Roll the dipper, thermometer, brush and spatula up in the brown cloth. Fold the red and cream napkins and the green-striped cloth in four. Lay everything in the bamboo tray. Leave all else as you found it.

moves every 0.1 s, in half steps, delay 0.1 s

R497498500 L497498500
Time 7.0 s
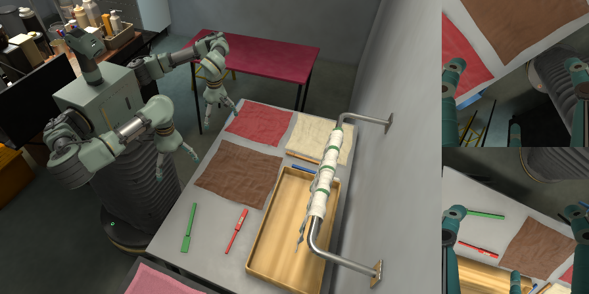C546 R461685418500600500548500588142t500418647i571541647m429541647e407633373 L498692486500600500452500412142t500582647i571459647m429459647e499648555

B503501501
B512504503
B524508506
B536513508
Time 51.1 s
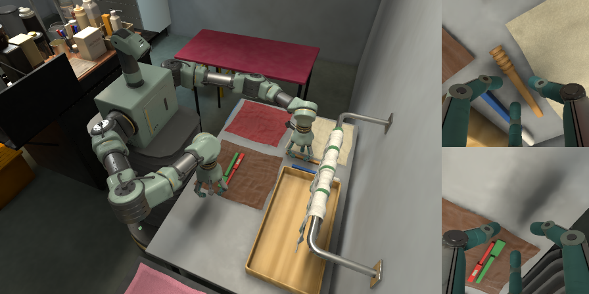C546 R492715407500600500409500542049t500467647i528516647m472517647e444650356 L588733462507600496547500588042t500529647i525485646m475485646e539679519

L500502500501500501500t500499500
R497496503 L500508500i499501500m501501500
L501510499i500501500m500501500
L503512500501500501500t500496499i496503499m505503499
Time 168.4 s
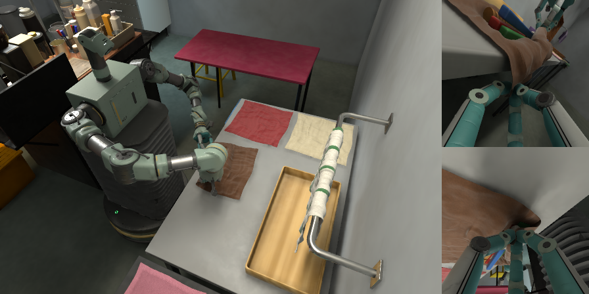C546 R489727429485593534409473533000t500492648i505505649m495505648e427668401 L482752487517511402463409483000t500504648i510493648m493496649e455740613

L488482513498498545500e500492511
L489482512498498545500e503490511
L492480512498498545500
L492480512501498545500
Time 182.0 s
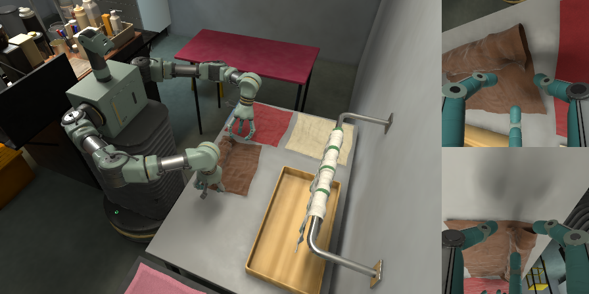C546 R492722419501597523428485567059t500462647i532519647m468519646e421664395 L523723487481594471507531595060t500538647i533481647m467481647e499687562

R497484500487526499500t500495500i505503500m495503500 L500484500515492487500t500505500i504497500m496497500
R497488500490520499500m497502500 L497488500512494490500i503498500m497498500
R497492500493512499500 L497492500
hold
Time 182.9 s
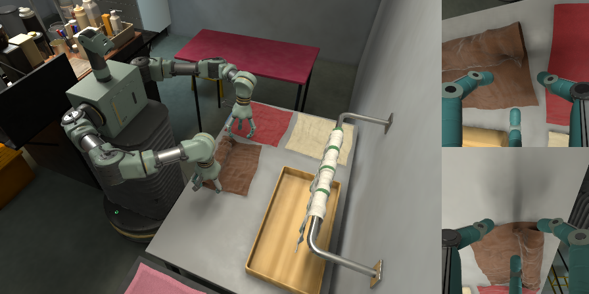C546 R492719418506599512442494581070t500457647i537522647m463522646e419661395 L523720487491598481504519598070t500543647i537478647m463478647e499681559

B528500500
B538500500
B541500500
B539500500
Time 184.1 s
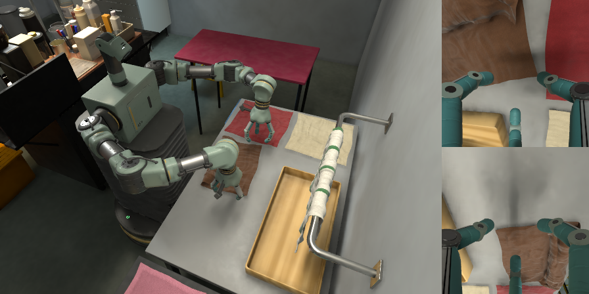C546 R511719410506599512442494581070t500457647i537522647m463522646e439661386 L542719478491598481504520598070t500543647i537478647m463478647e518681550

hold
hold
hold
hold
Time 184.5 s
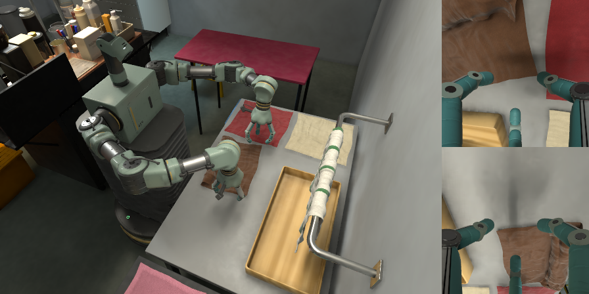C546 R511720409506599512442493581070t500457647i537522647m463522646e439661386 L543720478491598481504520598070t500543647i537478647m463478647e518681550

hold
R500500506500502500500 L497500500501504499500
R503504511499506501500t500498500i501501500m498501500 L494504497501510499500t500501500i501499500m499499500
R508508518497512503500 L493508496504518496500
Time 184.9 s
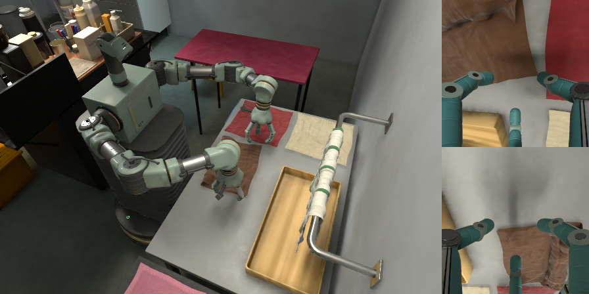C546 R512720409506599512442493581070t500457647i537522647m463522646e439661386 L543720478491598481504519598070t500543647i537478647m463478647e518681550

R511514524496516502500t500497500i502501500m497501500 L490512493506524494500t500503500i503499500m497499500
R515518531494520503500i502501500 L488518492507532493500m498499500
R518522536494524503500t500497500i503501500m497501500 L487522490507538493500t500503500i503499500m497499500
R519524541493526504500 L486524489508542491500i502499500m498499500
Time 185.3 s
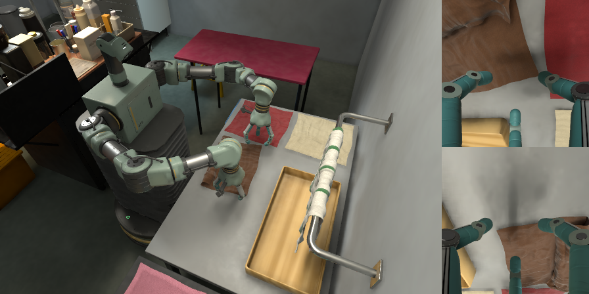C546 R513722413505599510448494585074t500455647i539523647m461522646e442662388 L542722477492598485516517597074t500545647i539477647m461477646e518681548

R521526542494528506500t500497500i503502500m497502500 L486524489508542491500t500503500i503498500m497498500
R521526542494528506500 L484524488510542490500
R521526542493530504500t500497500i503502500m497502500 L484526488510544490500t500503500i503498500m497498500
R522526543493528504500 L484526488510544490500
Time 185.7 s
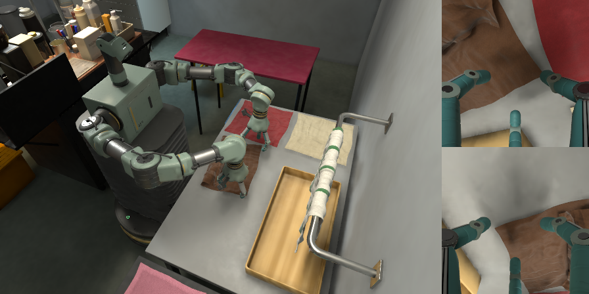C546 R517726419503600506462496592080t500452647i541524647m458524646e447663393 L540726475493599491539511592080t500548647i542476647m458476646e518680545

R521526542493528504500t500497500i503501500 L484526488508544491500t500503500i502499500m498499500
R519524538494526503500i502501500m499501500 L486522489508540491500
R515520534494522503500t500498500m498501500 L487518490507534493500i502499500m498499500
R511514527497518503500 L488514492506526494500
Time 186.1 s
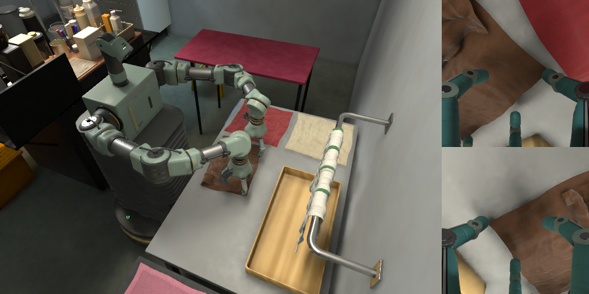C546 R520731425501600502477498597085t500449647i544525647m456525646e453666399 L538731473497600497560504580085t500551647i544475647m456475646e518680542

R506510520497512503500m499501500 L491510495504520496500
R503504511499508501500
hold
hold
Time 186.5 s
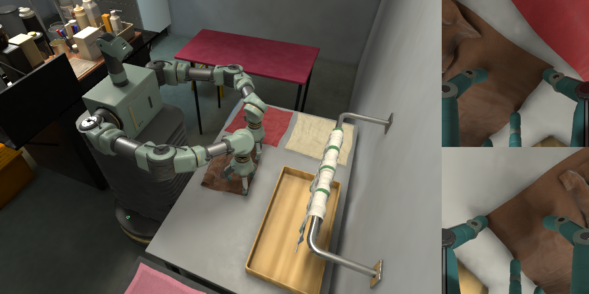C546 R522733429500600500485500599087t500448647i545526647m455526646e456667403 L537733472500600500570500572088t500552647i545474647m455474646e517680540

R499498501 L496498502
hold
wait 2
R496502502 L497500500
R497506503 L497504500
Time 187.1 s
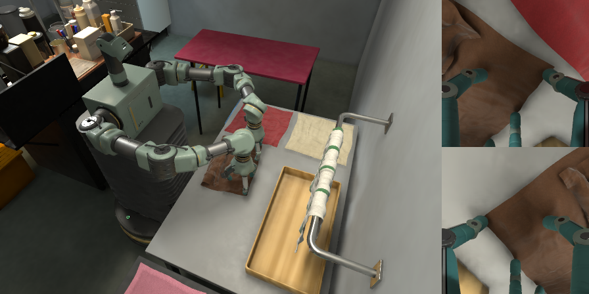C546 R523733429500600500486500599087t500448647i545526647m455526646e457667404 L537733472500600500570500571088t500552647i545474647m455474646e517680540

R496512504 L497512500
R496516504 L497516500
R496514504 L497516500
R497512503 L497512500
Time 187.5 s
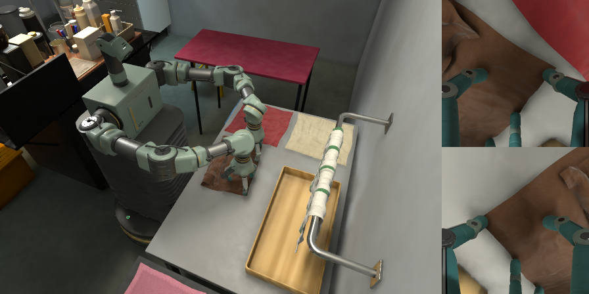C546 R522735429500600500486500599087t500448647i545526647m455526646e457668404 L537735472500600500570500571088t500552647i545474647m455474646e517681540

hold
R497502503 L496502502
hold
hold
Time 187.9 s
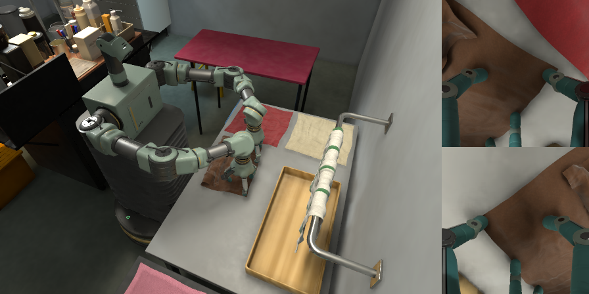C546 R522737430500600500486500599087t500448647i545526647m455526646e457669404 L537737472500600500570500571088t500552647i545474647m455474646e517682540

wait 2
R497500500 L497500500
R497504500 L497502500
R497506500 L497506500
R497506500 L497506500
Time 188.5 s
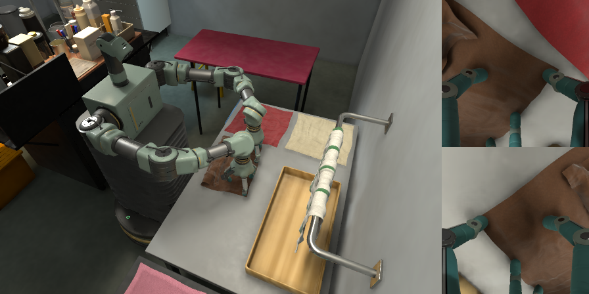C546 R522737430500600500486500599087t500448647i545526647m455526646e457670404 L536737472500600500570500571088t500552647i545474647m455474646e517682540

R497508500 L499506501
hold
hold
R497506500i501501501 L500504500
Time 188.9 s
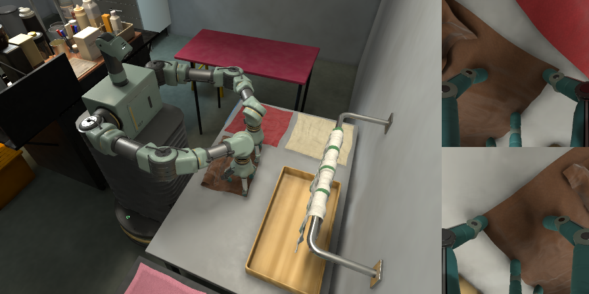C546 R522737430500600500486500599088t500448647i545526646m455526646e457670404 L536737472500600500570500571088t500552647i545474646m455474646e517683540

hold
Lt500501500m500499501
Rm499500501
hold
Lm499499501
hold
Rt500505500i496498500m504497500 Lt500495500i495502500m504503500
hold
R497506500
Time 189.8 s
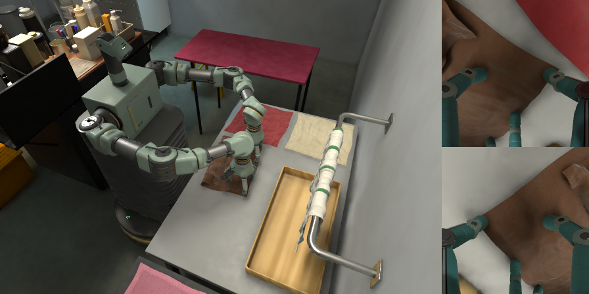C546 R522737430500600501486499599087t500449647i544526647m455526647e457670404 L537737472500600499570500571087t500552647i545474646m456474647e517683540

Rt500505500i496498500m504497500 Lt500495500i495502500m504503500
Rt500505500i496497500 Lt500495500i496503500
Rt500505500i496497500 L497504503t500495500i496503500m500501500
Rt500505500i496497500m504497500 Lt500495500i496503500
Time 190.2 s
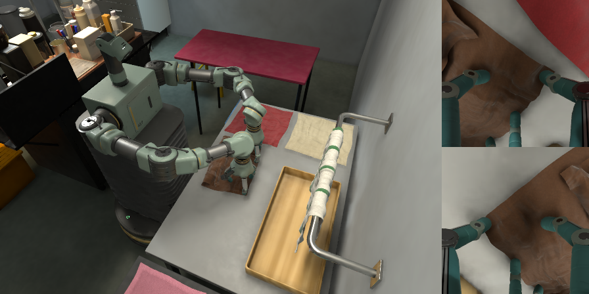C546 R522737430500600500486500599080t500454647i542524646m456525647e457670404 L536737472500600500570500571080t500546647i541476646m457475647e517683540

Rt500505500i496498500 Lt500495500i496502500
R499504499t500505500i496498500 Lt500495500i496502500
Rt500505500i496498500m500499500 Lt500495500i496502500m501500500
R497506500t500505500i496498500 L499504501500500500500t500495500i496502500
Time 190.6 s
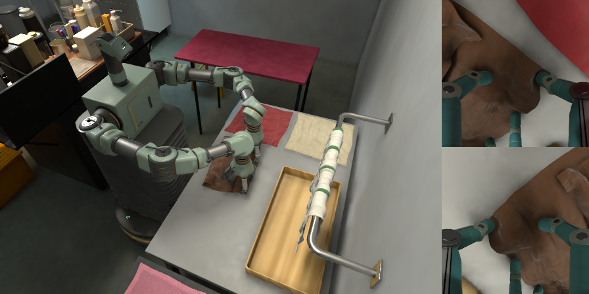C546 R522737430500600500485500599074t500459647i539522646m457525647e457670404 L536737472500600500570500571074t500541647i538478646m456475646e517683540

Rt500505500i496498500 Lt500495500i496502500
Rt500505500i496498500 Lt500495500i496502500
Rt500505500i496498500 Lt500495500i496502500m500501500
Rt500505500i496498500 Lt500495500i496503500
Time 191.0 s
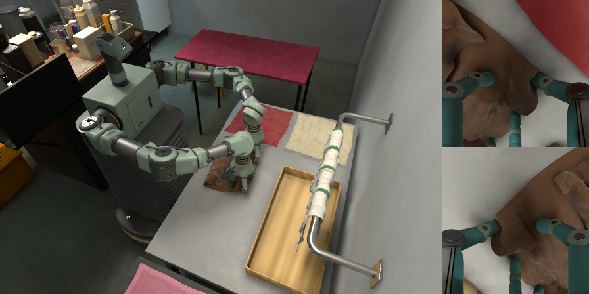C546 R522737430500600500485500599068t500464647i535521646m457525646e457670404 L536737472500600500570500571069t500535647i535480646m456474646e517683540

Rt500505500i496497500 Lt500495500
Rt500505500 Lt500495500i496503500
Rt500505500i496497500 Lt500495500i496502500
Rt500505500 Lt500495500i496502500
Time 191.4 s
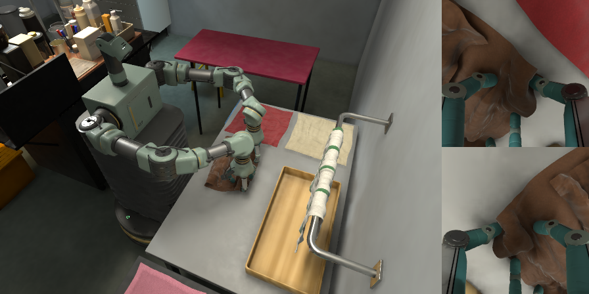C546 R522737430500600500486500599062t500470647i532519646m457525646e457670404 L536737472500600500570500571062t500529646i532482646m456474646e517683540

Rt500505500i496498500 Lt500495500i496502500
Rt500504500i496498500 Lt500496500i497502500
Rt500504500i497498500 Lt500496500i497502500
Rt500504500i497498500 Lt500496500i497502500
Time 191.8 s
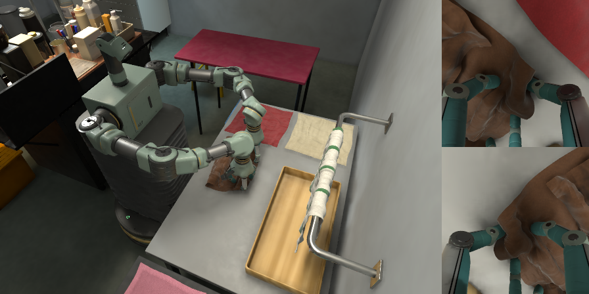C546 R522737430500600500486500599055t500476646i528517646m457525646e457670404 L536737472500600500570500571055t500523646i528483646m456474646e517683540

Rt500504500i497498500 Lt500496500i497502500
Rt500504500i497498500 Lt500496500i497502500
Rt500504500i497498500 Lt500496500i497502500
Ri497498500 Lt500497501i497502501
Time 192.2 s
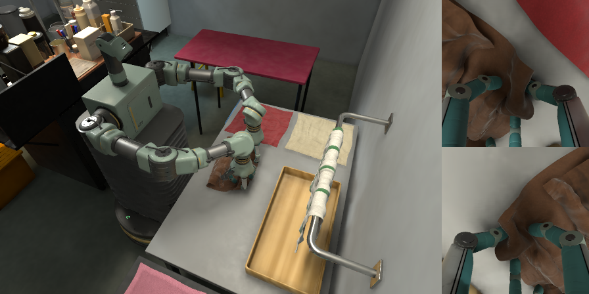C546 R522737430501600500486500599049t500481646i525515646m457525646e457670404 L536737472500600500570500571050t500518646i525485646m456474646e517683540

Rt500503501i497498501 L499504501t500497501i497502501
Rt500503501i497498501 Lt500497501i497502501
Rt500503500i497497500 Lt500496500i496503500
Rt500504500i496497500 Lt500495500i496503500
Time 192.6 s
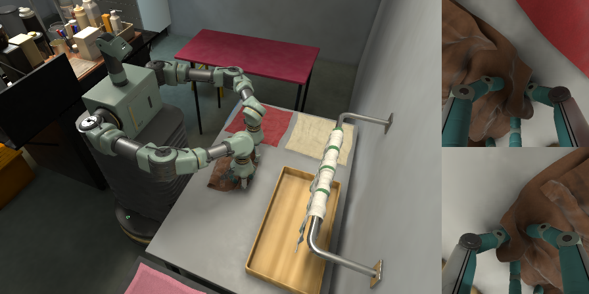C546 R522737430501600500486500599044t500486646i522514646m457524646e457670404 L536737472500600500570500571044t500514646i522487647m456475646e517683540

Rt500504500i496497500 Lt500495500i496503500
Lt500496500i496503500
Rt500504500i497497500m500501500 Lt500496500
Rt500504500i497497500 Lt500496500i497503500
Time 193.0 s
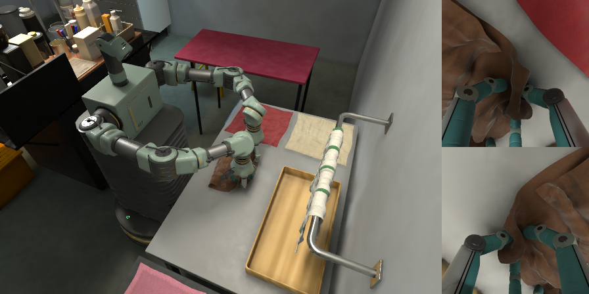C546 R522737430500600500486500599037t500491646i518511646m457524646e457670404 L536737472500600500570500571036t500508646i517489646m456475646e517683540

Ri497497500 Li497503500
Rt500503501i497497501 Lt500497501i497502501
R497508500t500503501i497497501 Lt500497501i497502501
Rt500503501i497497501 Lt500497501i497503501
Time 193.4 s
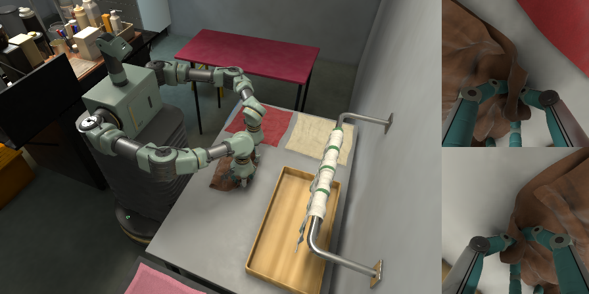C546 R522737430501600500486500599032t500495646i514509646m457525646e457670404 L536737472500600499570500571030t500503646i514491646m456475646e517683540

R499506499t500504500i496497500 Li496503500
Ri496496500 Li498503500
Rt500503498i496496498m505497500 Lt500496498i495504497m506503500
Rt500506496i492494495m509494499 L499504501t500493496i492506495m509505499
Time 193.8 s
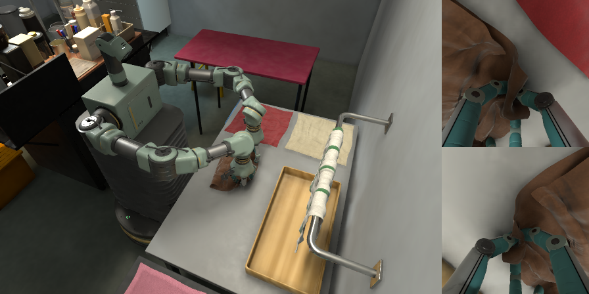C546 R522737430500600500486500599028t500498647i512508648m457525646e457670404 L536737472500600500570500571028t500501647i512492647m456475646e517683540

hold
R497506500 Li492507496m506503500
Rt500506497i492493496 Li491507496
Rm502499500 L499504501m502501500
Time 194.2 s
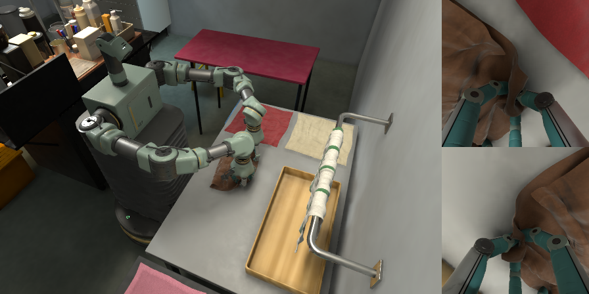C546 R522737430500600500486500599022t500499646i512509646m465520645e457670404 L536737472500600500570500571021t500500647i512491647m464479646e517682540

Lm502501500
hold
Rt500507497 Li491508496
Ri491493496
hold
Ri491492496
R497506500m501499500
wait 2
Rt500510495i487490493m505497499 Lt500491495i487510493m505503499
Rt500513493i483487490m509495498 Lt500488493i483512490m509505498
Ri482487490m509495498 Li482512490m509505498
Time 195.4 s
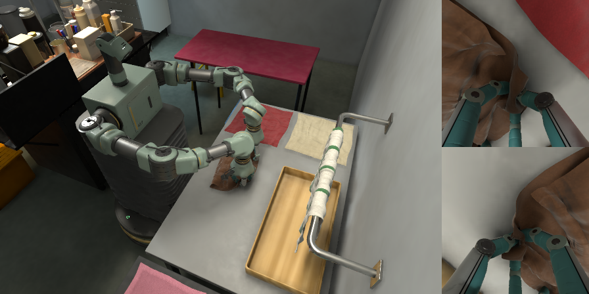C546 R522737430500600500486500599019t500499647i511509647m468518645e457670404 L536737472500600500570500571019t500500647i511491647m467481646e517682540

Rm507496498 Li482513490
Ri481486490 Lm504502499
Ri481486489m503499499 Li481513489
Rt500513492m502499500 L500504500t500488492
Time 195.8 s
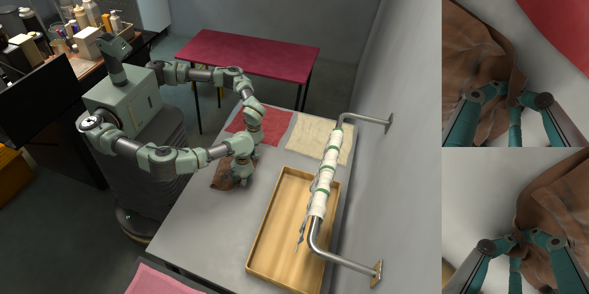C546 R522737430500600500486500599012t500499647i511509647m477513643e457670404 L536737472500600500570500571012t500500647i511491647m476486644e517683540

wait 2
R497502500i480486489 L499498501t500488493
R496498502 L499494501
R494490503 L496486502
R492480503 L494478500
R489470503i480485488 L490468502
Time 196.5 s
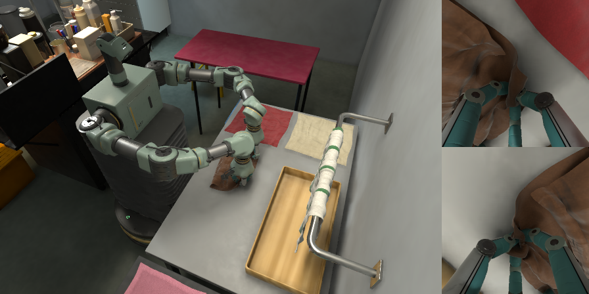C546 R522737430500600500486500599011t500500647i511510648m478513643e457669404 L536737472500600500570500571012t500500646i511491647m477486644e517682540

R486462503m501499500 L487464505
R482462505 L483464506
R479466508 L482464508
R475466509 L478466506
